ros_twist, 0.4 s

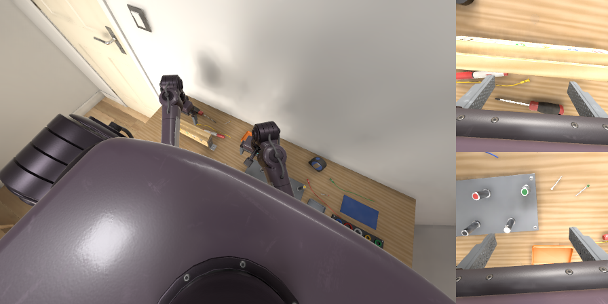R 370 45 161, 0 0 -100, 0 100 0, 110. L 414 446 134, 0 0 -100, 0 100 0, 110. Base. Head 29 66. Camera 104 29 775, 35 19 -92, 48 -88 0

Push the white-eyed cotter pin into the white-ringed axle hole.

right_twist: {linear: {x: 0.004, y: 0.005, z: -0.002}, angular: {x: 0.00, y: 0.00, z: 0.00}}
right_gripper: {position: 0.110}
left_twist: {linear: {x: 0.004, y: 0.005, z: -0.004}, angular: {x: 0.00, y: 0.00, z: 0.00}}
left_gripper: {position: 0.110}
cmd_vel: {linear: {x: 0.000, y: 0.000}, angular: {z: 0.001}}
head: {pan: 0.00, tilt: 0.00}
